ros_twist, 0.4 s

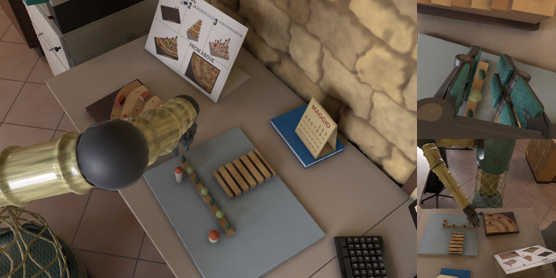R 749 -157 103, 0 24 -97, 100 0 0, 26. Base. Camera 427 -887 1217, 30 51 -81, 86 -52 0

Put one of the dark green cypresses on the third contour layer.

twist: {linear: {x: 0.004, y: -0.018, z: -0.017}, angular: {x: 0.04, y: 0.01, z: -0.01}}
gripper: {position: 0.025}
cmd_vel: {linear: {x: 0.000, y: 0.000}, angular: {z: 0.000}}
